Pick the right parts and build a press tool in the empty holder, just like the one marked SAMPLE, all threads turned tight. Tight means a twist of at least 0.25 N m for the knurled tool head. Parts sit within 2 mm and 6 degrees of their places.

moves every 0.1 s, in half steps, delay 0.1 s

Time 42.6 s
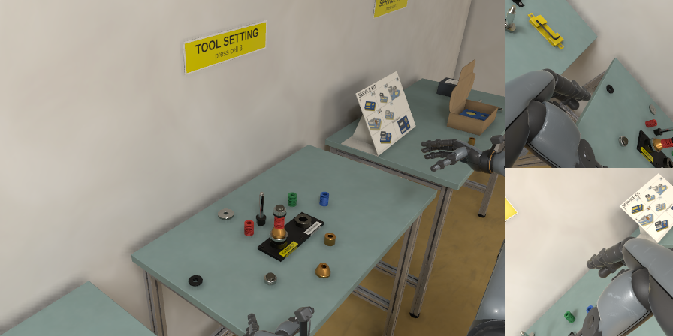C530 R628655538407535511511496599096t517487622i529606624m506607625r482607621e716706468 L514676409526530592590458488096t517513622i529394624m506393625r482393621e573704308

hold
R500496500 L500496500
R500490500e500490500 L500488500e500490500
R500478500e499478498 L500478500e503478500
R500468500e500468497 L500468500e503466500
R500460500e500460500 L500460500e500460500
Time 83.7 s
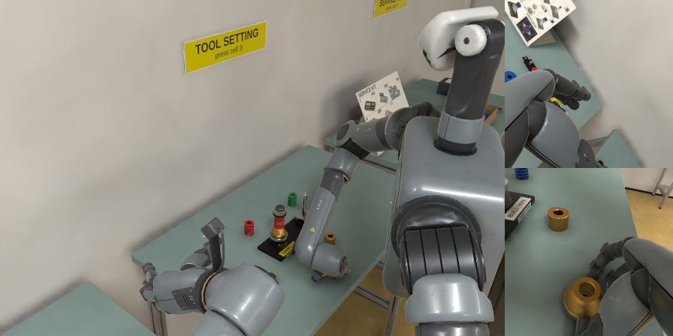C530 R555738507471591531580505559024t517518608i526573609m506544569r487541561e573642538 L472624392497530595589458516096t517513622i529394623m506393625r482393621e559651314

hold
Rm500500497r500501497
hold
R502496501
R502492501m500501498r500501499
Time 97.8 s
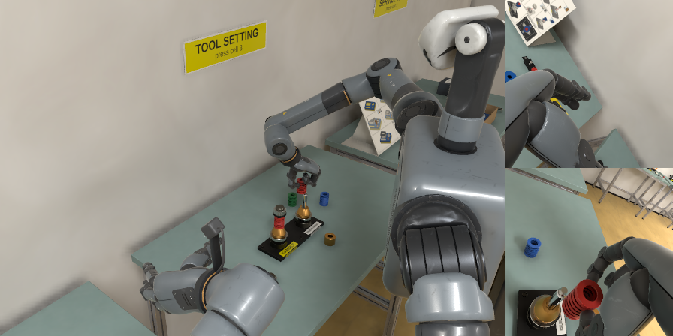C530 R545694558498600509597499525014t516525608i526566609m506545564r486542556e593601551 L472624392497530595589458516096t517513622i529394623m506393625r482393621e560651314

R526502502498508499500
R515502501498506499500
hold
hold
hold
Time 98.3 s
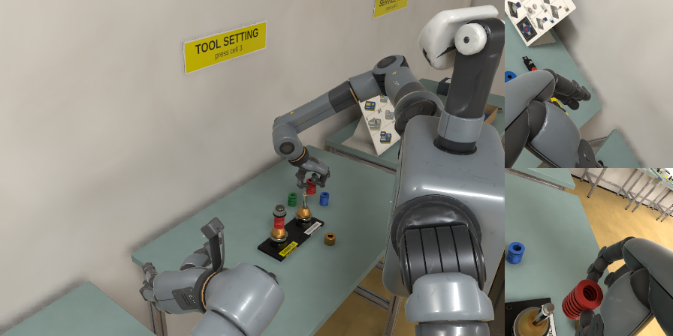C530 R549694558499600508598499520014t516525608i526566609m506545564r486542556e596600551 L472624392497530595589458516096t517513622i529394623m506393625r482393621e560651314

R493502510502500501500
R487504520504500502500
R485504524
R487504520503500504500
R492506511
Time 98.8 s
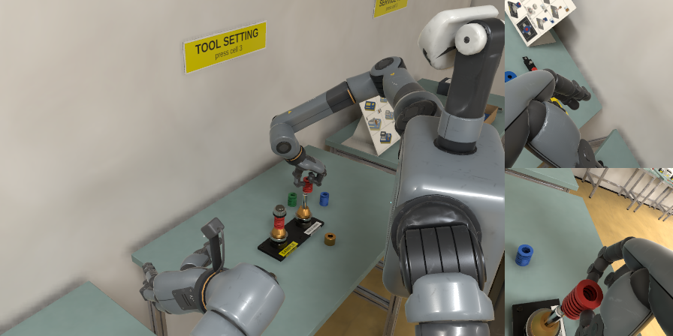C530 R546695563498599510598500520014t516525608i526566609m506545564r486542556e594601551 L472624392497530595589458516096t517513622i529394623m506393625r482393621e560651314

R497508505
R499508502
R500508500t506516493i499483491
R500510500
R500510500
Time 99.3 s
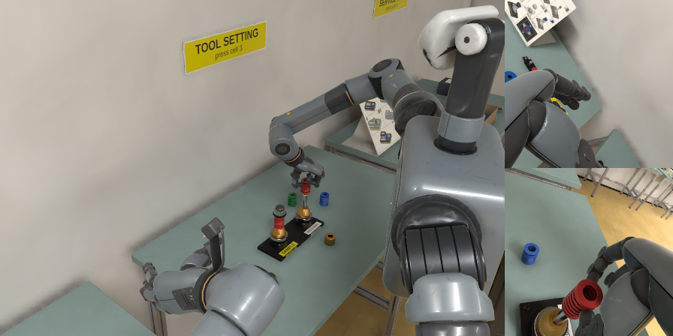C530 R545698563497599510598501520014t517525608i526566609m506545564r486542556e593603551 L472624392497530595589458516096t517513622i529394623m506393625r482393621e560651314

R500508500
R500508500
R500506500
hold
hold
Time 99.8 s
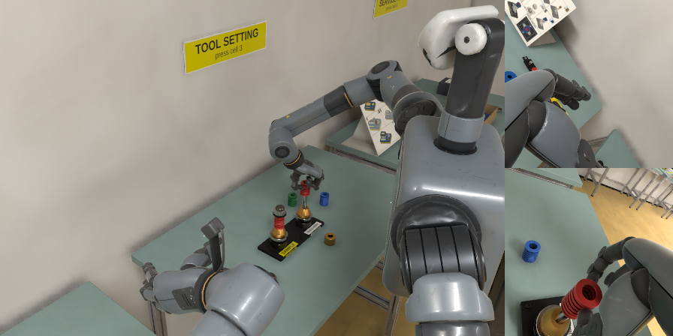C530 R545700564497599510598501520014t518525608i526566609m506545564r486542556e592604551 L472624392497530595589458516096t517513622i529394623m506393625r482393621e560651314

R501512498
R501528498
R502542501
R500546500
R500536500
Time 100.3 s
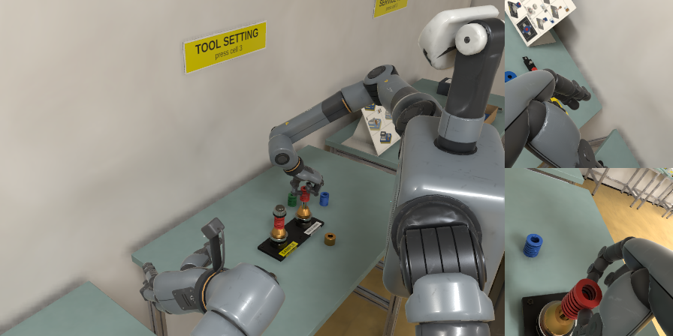C530 R545708563497599510598501520014t518525608i526566609m506545564r486542556e590608551 L472624392497530595589458516096t517513622i529394623m506393625r482393621e560651314

R500522500
R500514500
R500512500
R500512500
R500510500t502516493
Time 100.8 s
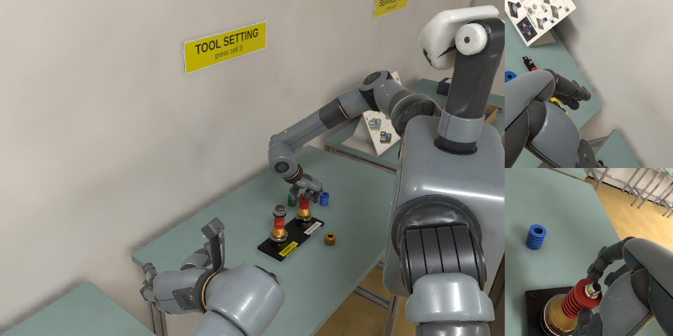C530 R545713563497599510598501520014t518525608i526566609m506545564r486542556e588611551 L472624392497530595589458516096t517513622i529394623m506393625r482393621e560651314

hold
hold
hold
Rt503512496i499487494
Rt501504499i500495499
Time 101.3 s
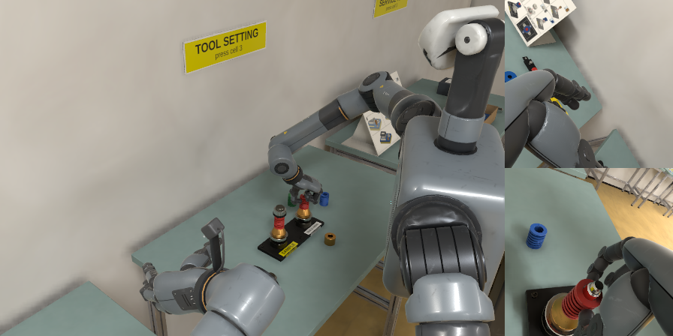C530 R545713563497599511598501520014t517525608i526566609m506545564r486542556e588611551 L472624392497530595589458516096t517513622i529394623m506393625r482393621e560651314

Rt500499500i500501500
Rt500498500
Rt500497500i500502500
Rt500497500i500502500
Rt500494500i500507500m500500502r500499502
Rt500491501i501511500m500499505r500499505
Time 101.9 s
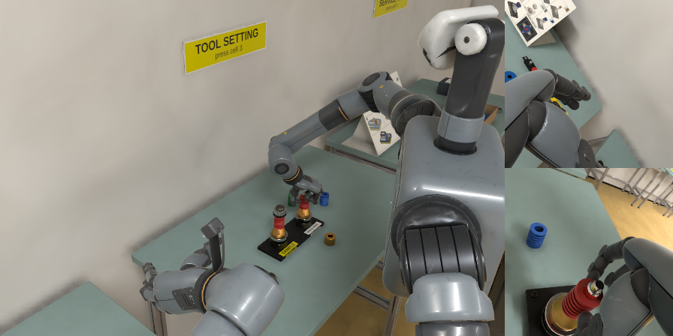C530 R545713563497599510598501520020t517520608i526570609m506545564r486542557e588611551 L472624392497530595589458516096t517513622i529394623m506393625r482393621e560651314

R500500500t500494500i501509500m500500506r500499505
Rm500500506r500499505
R501498498i500501499m500500506r500499505
R504490493r500499505
R507480483m500500503
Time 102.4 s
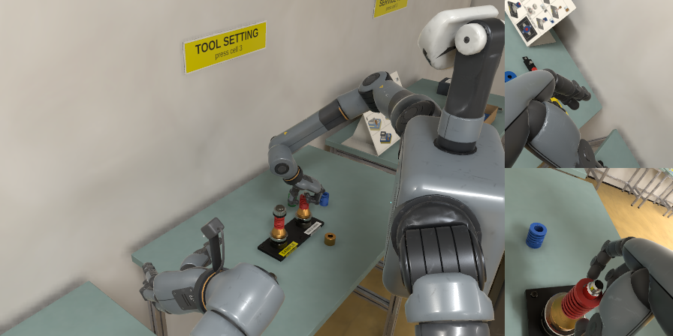C530 R545713563497599510598501520030t517514608i527578609m506544573r487540565e588611551 L472624392497530595589458516096t517513622i529394623m506393625r482393621e560651314

R510466472
R514454464m500500501
R512452468
R506456471500498500500
R484454469502490501500
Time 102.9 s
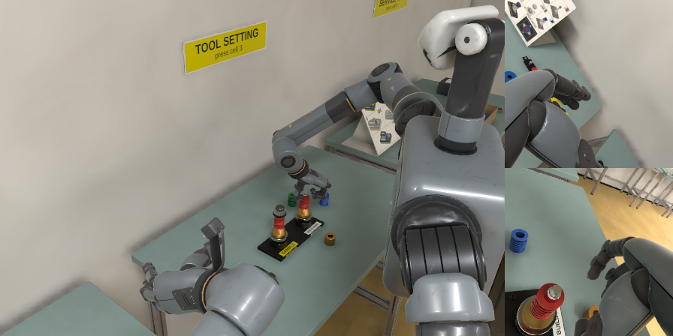C530 R548701555496599511598501521030t517514608i527578609m506544575r487540566e594604551 L472624392497530595589458516096t517513622i529394623m506393625r482393621e560651314

R460450465503482504500
R436458455504476505500e467494498
R420474442506472505500
R412486436506472505500
R412494436505472507500
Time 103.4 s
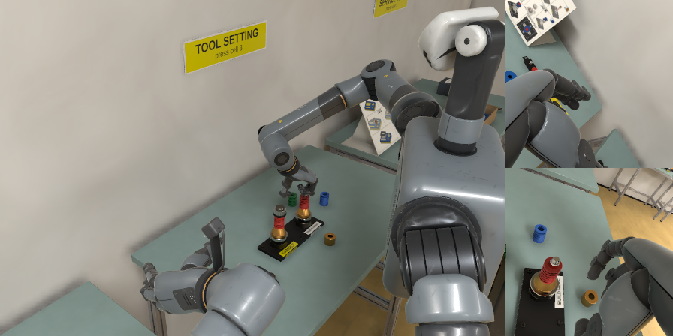C530 R531692541489598514591504542030t517514608i527578609m506544575r487540566e584604551 L472624392497530595589458516096t517513622i529394623m506393625r482393621e559651314

R413502438505470507500
R414508437505470507500
R414514437505472507500
R414518437507472508500
R413522438507470508500
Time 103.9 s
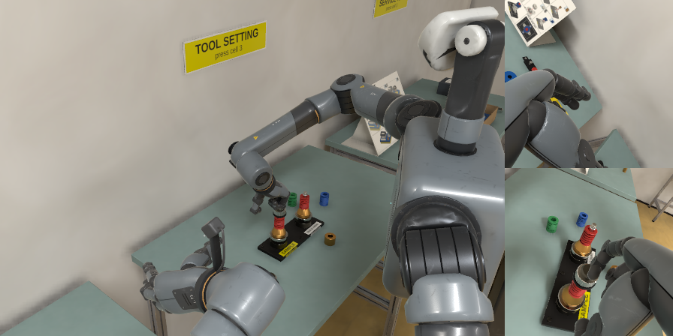C530 R507695524479597514575507565030t517514608i527578609m506544575r487540566e563613544 L472624392497530595589458516096t517513622i529394623m506393625r482393621e559651314

R415526438505470507500
R419532439504472509500
R420540442504472509500
R421546445505470507500
R424554447505470507500
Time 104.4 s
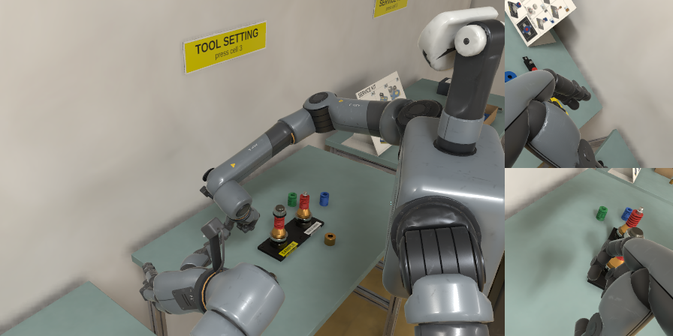C530 R484704507470594512554507584030t517514608i527578609m506544575r487540566e545621530 L472624392497530595589458516096t517513622i529394623m506393625r482393621e559651314

R431564450506470510500
R441574458506470510500
R456576468505474507500
R471574478503478506500
R485562490502482505500
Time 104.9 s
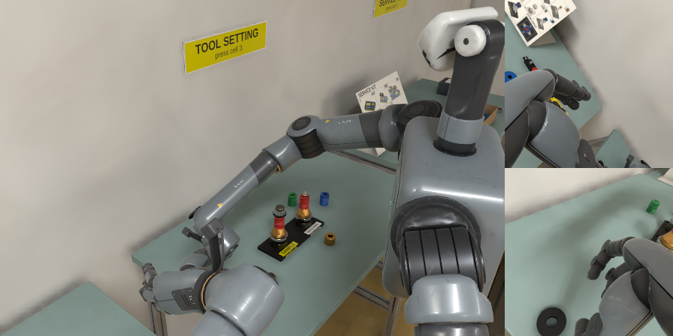C530 R469723496461592508531505595030t517514608i527578609m506544575r487540566e536631514 L472624392497530595589458516096t517513622i529394623m506393625r482393621e559651314

R496546498500488504500
R501528503501492503500
R501516503
hold
hold
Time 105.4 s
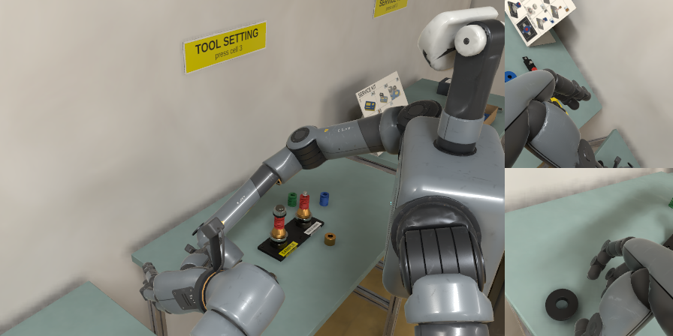C530 R468730496459591506525505597030t517514608i527578609m506544575r487540566e536635512 L472624392497530595589458516096t517513622i529394623m506393625r482393621e559651314

R500500500
hold
R497502501
R477512506
R459522510500498500500
R465528506
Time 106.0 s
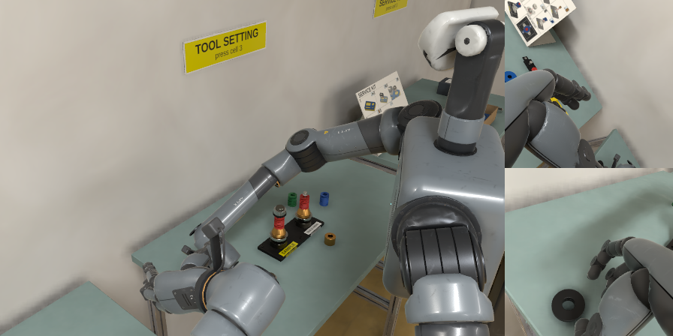C530 R463733497459591506525505597030t517514608i527578609m506544575r487540566e535637508 L472624392497530595589458516096t517513622i529394623m506393625r482393621e559651314

R483530502
R495524502
R499516502
R502512501
R501508498
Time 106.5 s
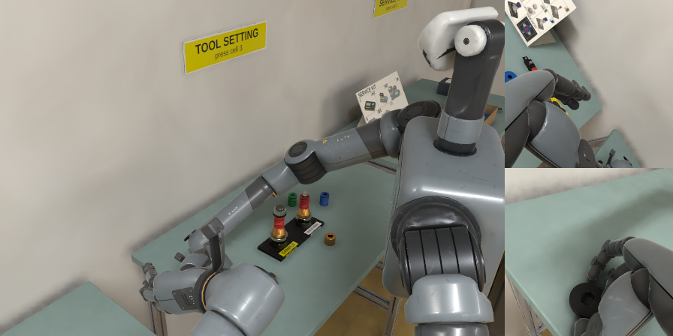C530 R461739497459591506524505597030t517514608i527578609m506544575r487540566e535640502 L472624392497530595589458516096t517513622i529394623m506393625r482393621e559651314

R500504500
hold
hold
Rt500503500i500497501
Rt500505500i499495501
Ri500495500
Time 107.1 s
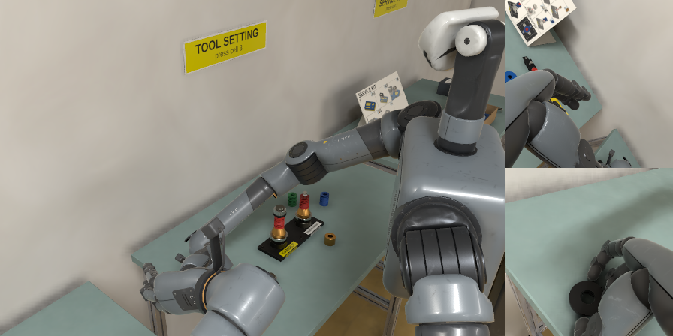C530 R461739497458591506524505597027t518516608i527576609m506544575r487540566e535641502 L472624392497530595589458516096t517513622i529394623m506393625r482393621e559651314

Rt500504500i500495500
Rt500503500i500495500
Rt499500500i500498499
Rt500503499i500496498m500500498r500500498
Rt500507499i500494497m500500497r500500497
hold
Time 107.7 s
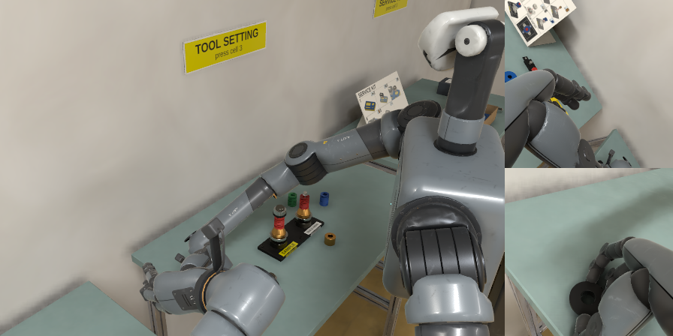C530 R461739497458591506524505597023t518519607i526572609m506544574r487540566e535641502 L472624392497530595589458516096t517513622i529394623m506393625r482393621e559651314

Rt500508499i499492498m500500497r500500497
Rm500500497r500500497
Rm500500497
Rm500500497r500500497
hold
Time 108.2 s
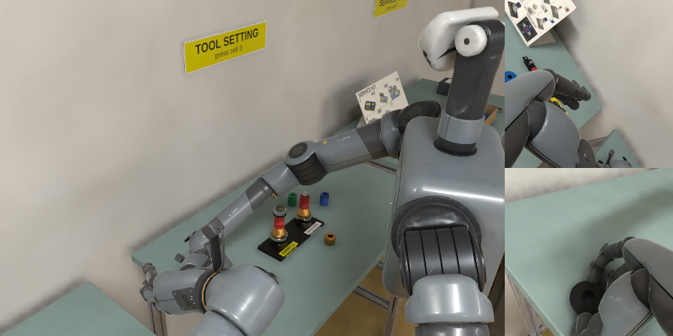C530 R461739497458591506524505597021t517520607i526572609m506544569r487540561e535641502 L472624392497530595589458516096t517513622i529394623m506393625r482393621e559651314

Rm500500497r500501497
hold
R502498501500502500500m500500497r500501498
R502492501
R499482502500502500500t501506499i500493498m500501498r500501499
R501472503500504500500t501503499i500496499
